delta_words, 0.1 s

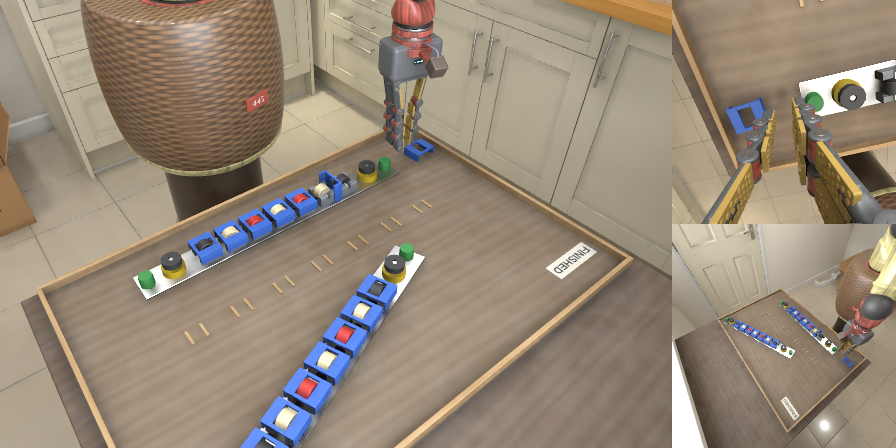R 109 529 817, -2 100 0, -90 -2 -44, 18. Base. Camera 599, -1 67 74, 100 2 0

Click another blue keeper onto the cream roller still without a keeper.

R right 20 down 8 away 15 ccw 12 tipright 1 B500500500
